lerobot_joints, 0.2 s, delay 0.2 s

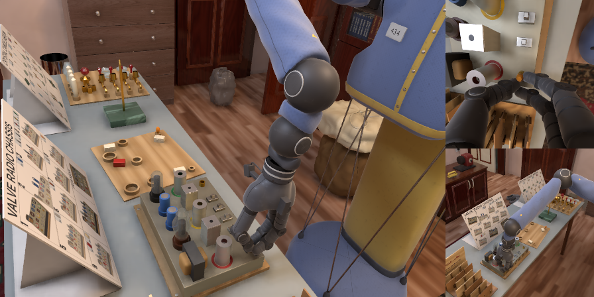R joints 103 -4 -115 87 -64 5 -1, 762 222 83, 15 0 -99, -99 -3 -15, 0, tips 0 -10 175, 15 14 178, -15 1 174. Torso joints 697. Base. Camera 1089 616 651, -42 -72 -55, -89 46 8
{"j1.pos": 102.5, "j2.pos": -3.6, "j3.pos": -115.3, "j4.pos": 86.7, "j5.pos": -64.4, "j6.pos": 5.0, "j7.pos": -0.9, "grip.pos": 0, "thumb_x.pos": 0.0, "thumb_y.pos": -10.0, "thumb_z.pos": 175.1, "index_x.pos": 15.2, "index_y.pos": 14.3, "index_z.pos": 177.9, "middle_x.pos": -15.2, "middle_y.pos": 1.0, "middle_z.pos": 174.0, "t1.pos": 696.8, "forward.pos": 0.0, "left.pos": 0.0, "turn_left.pos": 0.0}

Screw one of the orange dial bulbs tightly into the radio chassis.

{"j1.pos": 102.6, "j2.pos": -3.5, "j3.pos": -115.5, "j4.pos": 86.9, "j5.pos": -64.4, "j6.pos": 4.8, "j7.pos": -1.1, "grip.pos": 0, "thumb_x.pos": 0.0, "thumb_y.pos": -13.1, "thumb_z.pos": 175.4, "index_x.pos": 15.2, "index_y.pos": 17.6, "index_z.pos": 178.3, "middle_x.pos": -15.2, "middle_y.pos": 4.0, "middle_z.pos": 174.3, "t1.pos": 697.0, "forward.pos": 0.0, "left.pos": 0.0, "turn_left.pos": 0.0}
